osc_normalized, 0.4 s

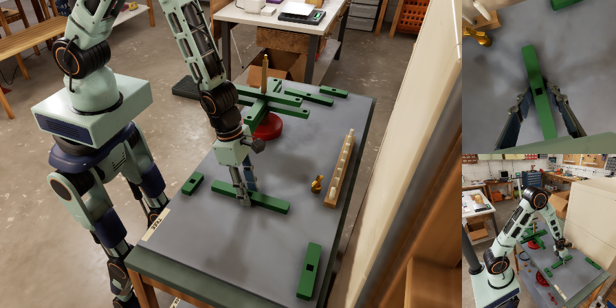R 514 -21 36, 28 0 -96, 0 -100 0, 42. Base. Camera 745 -623 707, -32 70 -64, 91 41 -1

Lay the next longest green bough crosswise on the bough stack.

[0.001, 0.001, 0.001, 0.000, 0.000, 0.000, 0.72, 0.000, 0.000, 0.000]
